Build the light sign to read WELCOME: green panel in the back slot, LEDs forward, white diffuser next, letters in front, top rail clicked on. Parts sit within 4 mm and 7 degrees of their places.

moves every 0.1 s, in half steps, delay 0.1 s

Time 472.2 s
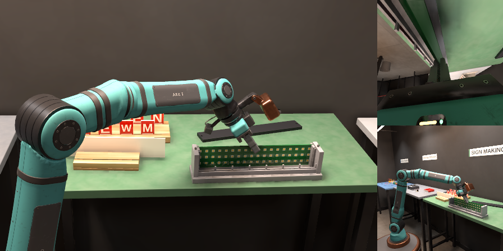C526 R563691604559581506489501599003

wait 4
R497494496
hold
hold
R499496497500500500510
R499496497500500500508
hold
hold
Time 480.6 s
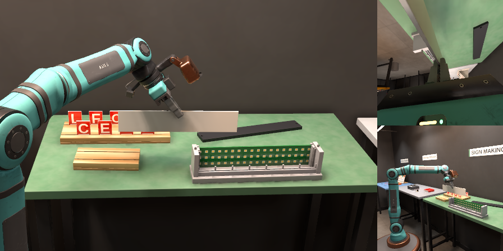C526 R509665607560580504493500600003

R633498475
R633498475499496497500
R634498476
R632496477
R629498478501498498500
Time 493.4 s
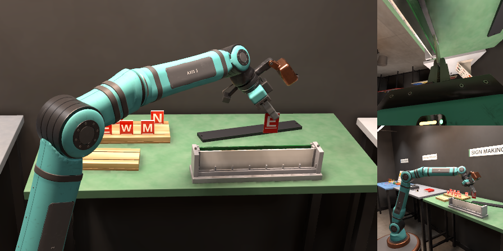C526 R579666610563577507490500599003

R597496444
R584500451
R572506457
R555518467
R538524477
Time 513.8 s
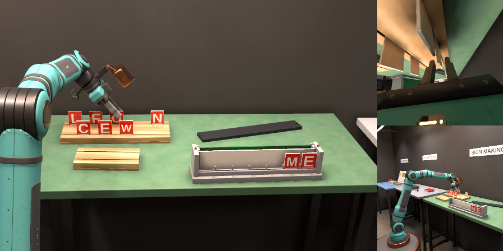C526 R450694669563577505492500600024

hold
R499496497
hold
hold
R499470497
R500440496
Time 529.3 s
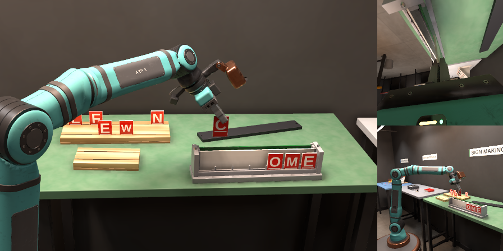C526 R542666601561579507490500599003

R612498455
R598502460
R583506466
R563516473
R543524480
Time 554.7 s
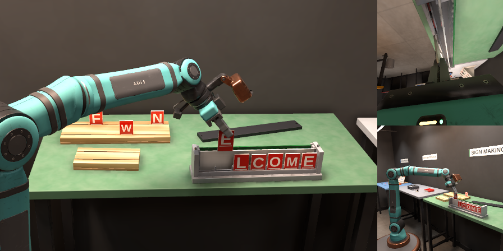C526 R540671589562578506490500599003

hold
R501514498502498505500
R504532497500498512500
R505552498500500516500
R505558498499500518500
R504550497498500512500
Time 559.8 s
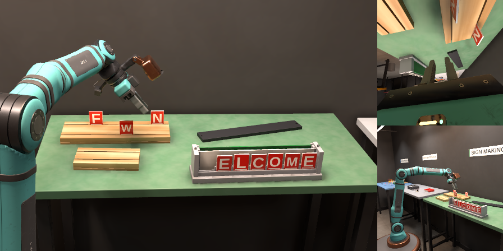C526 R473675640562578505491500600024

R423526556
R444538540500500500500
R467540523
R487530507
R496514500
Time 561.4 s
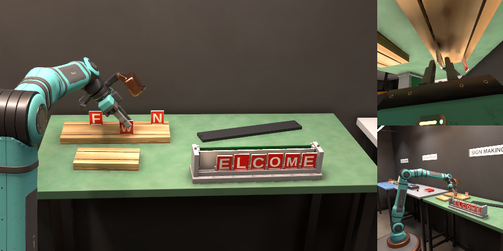C526 R460694650562578505492500600024

R498496499500500500476
hold
hold
hold
hold
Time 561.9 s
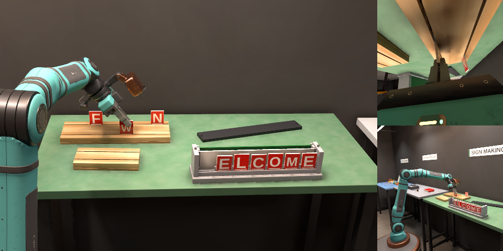C526 R460694650562578505492500600003

hold
R499470497
R500440496
R509402489
R520382477
R538380460
R557390442
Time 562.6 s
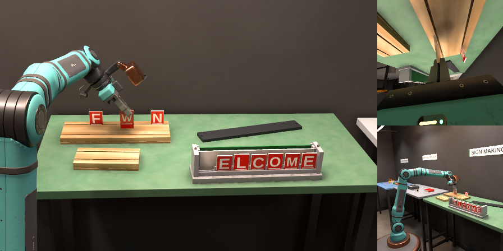C526 R462679649562578505492500600003

R576422425501498498500
R590454413
R599478404
R603490401
R604496400
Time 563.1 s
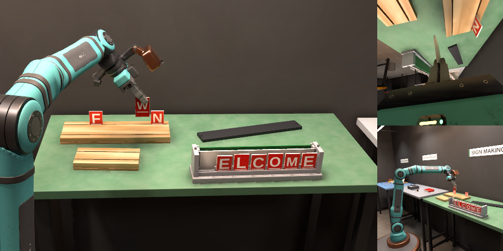C526 R480666632562578506491500600003

R604498400500498500500
R602498399
R601496401
R601496401
R600498402
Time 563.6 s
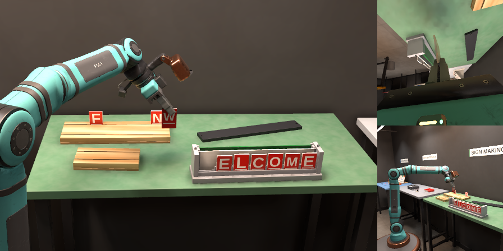C526 R502666611562578507490500599003

R595496407
R588498416
R576500425
R565506436
R548518451
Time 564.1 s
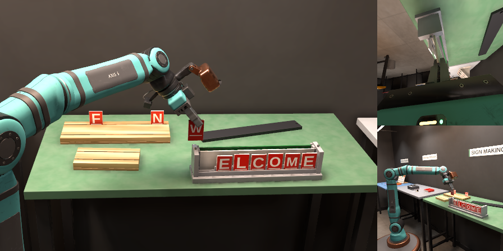C526 R521666593562578507490499599003

R533524466
R517520482
R508510490500498500500
R500502496
hold
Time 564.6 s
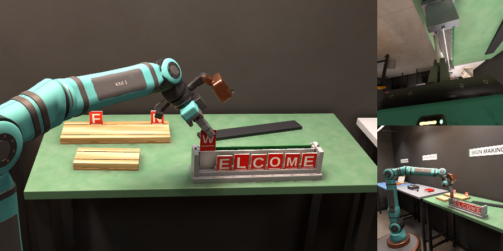C526 R527670588562578507490500599003

hold
hold
hold
R501512498500500504500
R504530497499502511500
R506550497497502517500
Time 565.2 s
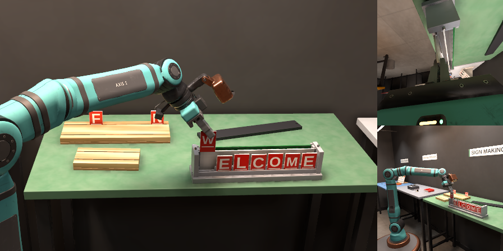C526 R527673588560580507489500599003

R505558498497500519500
R504552497
R501538498501500507500
R499522497
R499512497
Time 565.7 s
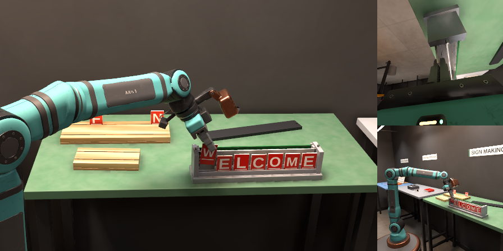C526 R528683588553585506489500599003

R504508497
R504504497499500497500
R501504498500500491500
R495506497502500485500
R490514497503500483500
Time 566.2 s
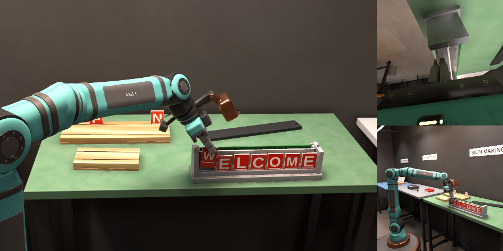C526 R528685588556583506490500599003

R489522496502500485500
R490524497
R495526497
R497520498501500498500
R499516497
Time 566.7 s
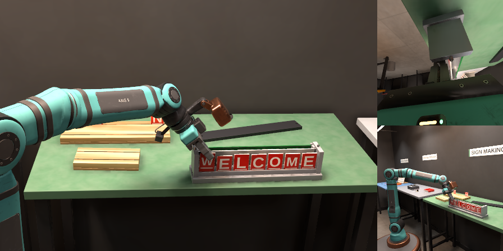C526 R527690588562578506490500599003

hold
hold
hold
R499498497500500500510
R499498497500500500508
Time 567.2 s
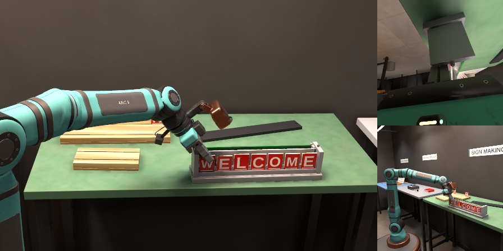C526 R527691588562578507490500599004

hold
hold
hold
hold
hold
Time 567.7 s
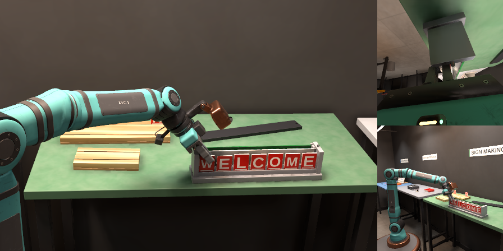C526 R527691588562578507490500599011

hold
hold
hold
hold
hold
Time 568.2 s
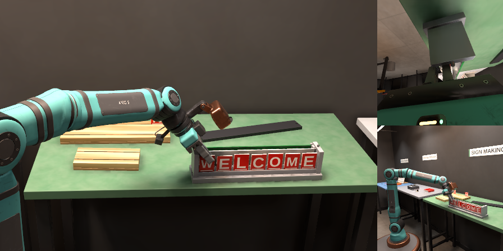C526 R527691588562578507490500599011

hold
hold
R498494499
R498472499
R498446499
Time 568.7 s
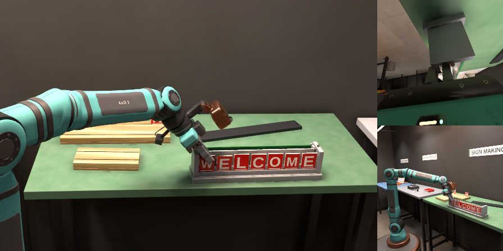C526 R527691588562578507490500599011

R503420506
R511414522500498500500
R525430550500496500500
R539458579501494498540
R549480601501492498540
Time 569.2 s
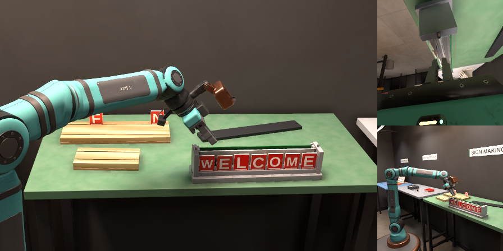C526 R530676595562578508488500599021

R553492614502490497540
R556496618502490497540
R557498621502490497523
R558498622502490497500
R558496622502490497500
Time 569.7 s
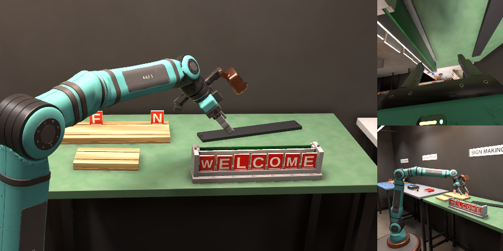C526 R543675620562577512481500598084

R557496621500490496500
R557496621502490497500
R557496621502490497500
R558496619502490497500
R558496619502490497500
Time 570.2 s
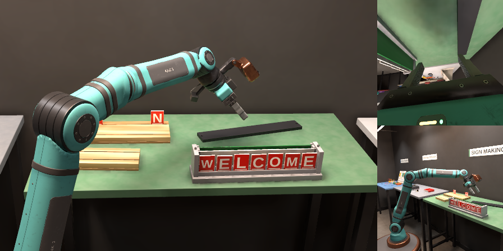C526 R554675644563576516475500597084

R558502619502490497500
R554516612502490497500
R550534603502492497500
R538560580502494497500
R526578556
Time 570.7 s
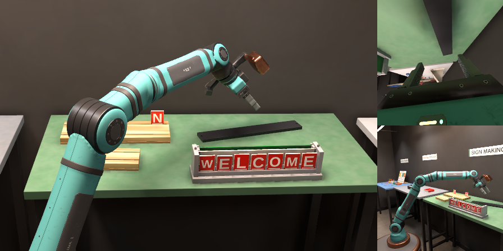C526 R566679668563575521468500595084

R512578527501496498500
R506560510
R500536500
hold
hold
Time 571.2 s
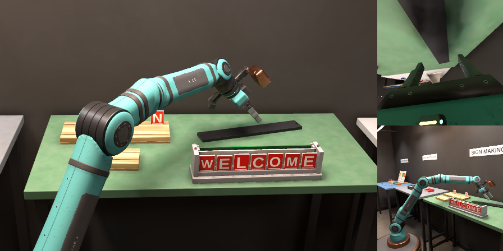C526 R568693674563574522467500594084

hold
hold
R498526499
R498556499
R498576499
R499572497
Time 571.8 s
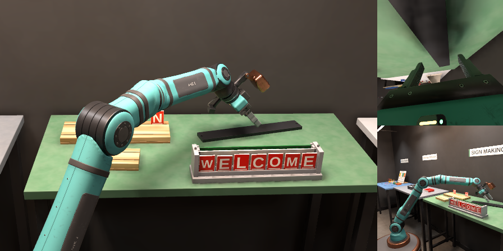C526 R568699674563574522466500594084

R499544497
R499520497
hold
hold
R499496497500502500460
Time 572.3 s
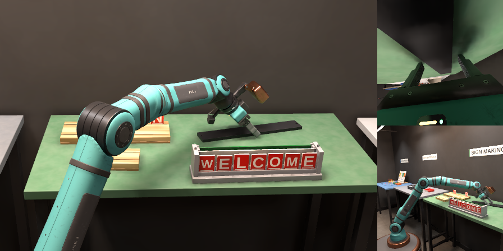C526 R568707674563574522466500594084

R499496497500502500460
R499496497500500500460
R497496496502500501460
R497496496502500501490
R499496497500500500490
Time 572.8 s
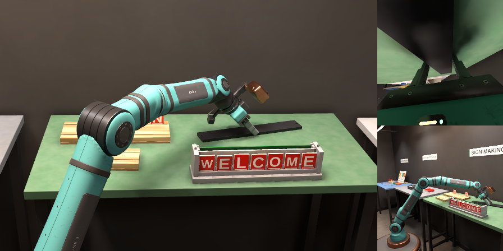C526 R568707674563574522467500594057

R499496497500500500490
hold
hold
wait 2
R498468499
R498438499
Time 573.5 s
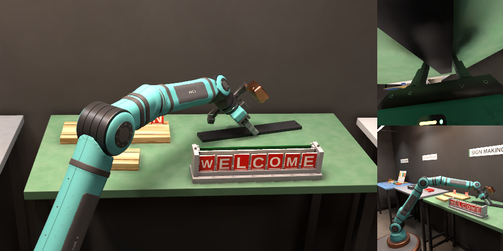C526 R568707674563574522467500594057

R499402497
R497382496
R499374493
R497378485
R497404455500504500500
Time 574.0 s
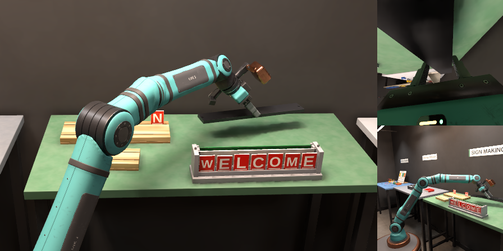C526 R568686674563575522467500594057

R494434424500506500500
R493464389500510500500
R491480367501512498500
R491492355500512500500
R490496353500512500500
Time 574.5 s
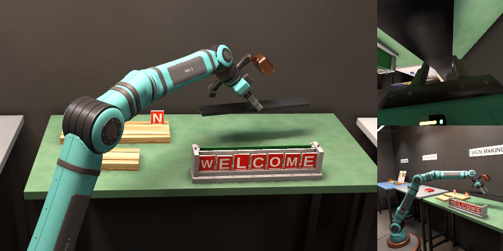C526 R567676652565574519473499596057

R490498353500512500500
R489496355500514500500
R489496355498514499500
R490496357497514501500
R492498370497512501500
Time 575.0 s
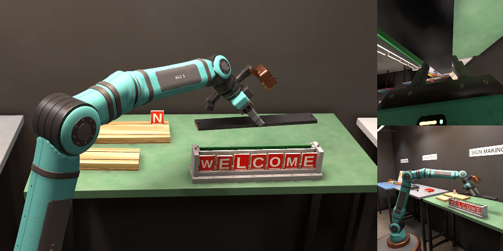C526 R565676621566574512482500598057

R491498388500510500500
R492498407500508500500
R494502421500506500500
R495510435500506500500
R496518450
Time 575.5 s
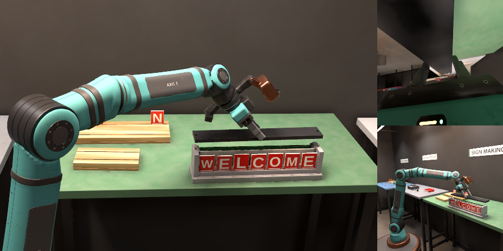C526 R564677602566574508488500599057

R497514469
hold
hold
hold
hold
hold
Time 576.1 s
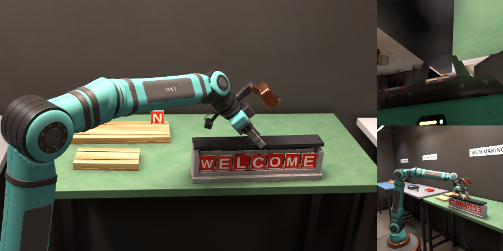C526 R564679598567574508489500599057

hold
R499500497
R499504497
R499510497500502500500
R499510497
R498510499
R498510499
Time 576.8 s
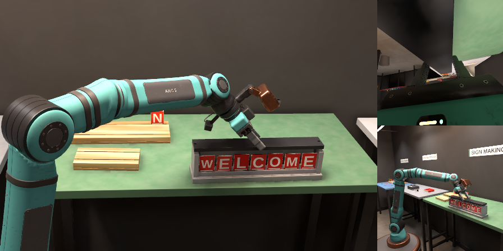C526 R564682598567574507490500599057

R499512497
R499514497
R497516496500500500500
R499522497
R499526497
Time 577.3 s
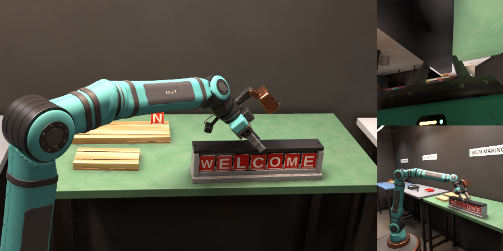C526 R564683598567574507490500599057

R499530497
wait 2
R497516496
R497506496
R497498496
R497494496
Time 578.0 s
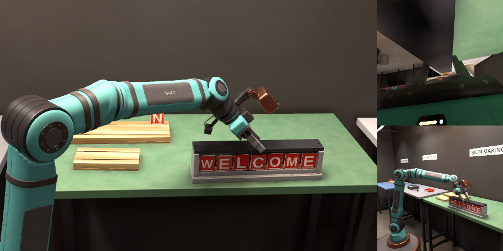C526 R564683598568573507490500599057

R497492496
hold
hold
R497492498499500502519
hold
hold
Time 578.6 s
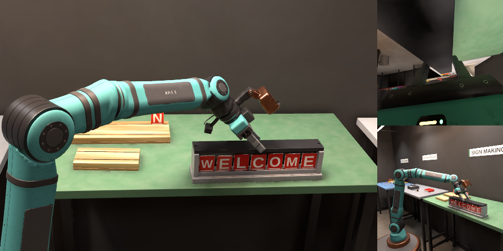C526 R564682598567574507490500599075

hold
R499496497
R499474497
R497448494
R487422486
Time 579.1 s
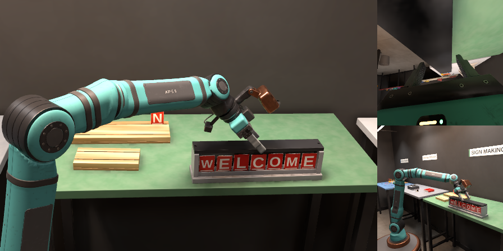C526 R564680598567574507489500599076

R472412476
R452414459
R431424443
R418432429
R412436424
